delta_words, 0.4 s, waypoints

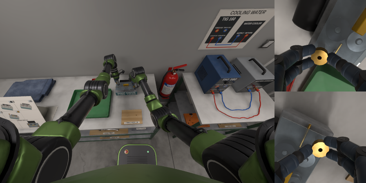R -22 757 543, 5 100 -7, 58 -9 -81, 17, tips 0 -19 144, 12 14 145, -12 15 145. L -189 756 589, -4 100 8, 42 9 -90, 17, tips 0 18 144, 12 -16 146, -12 -16 146. Base. Head 0 57. Camera 1719, 0 84 54, 100 0 0

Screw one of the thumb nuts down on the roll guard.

R up 1 near 1 ccw 1 close 1t500499500i500501500m500501500 L up 1 away 1 ccw 1 close 1t500501500i500499500m500499500 B500500500 E499499
